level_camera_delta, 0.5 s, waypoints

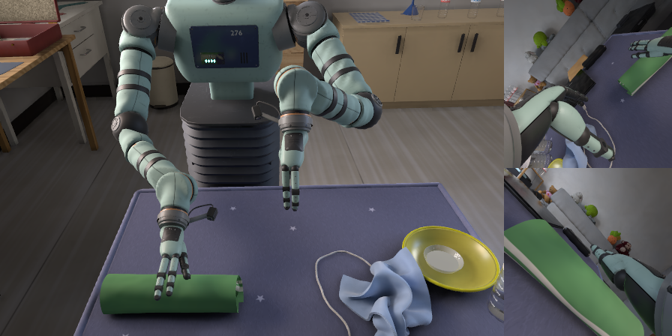R -168 607 529, -1 89 -46, -3 -46 -89, 25, tips 47 87 63, 22 120 82, 4 129 85. L 60 456 633, -1 100 -2, 3 2 100, 81, tips 13 11 103, 18 -89 104, 3 -90 105. Base. Camera 1317, -1 54 84, 100 3 0

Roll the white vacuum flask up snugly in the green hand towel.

R501441567500500500499t500500499i500500500m500500500 L500500500500500500500t500500500i500500500m500500500 B500500500
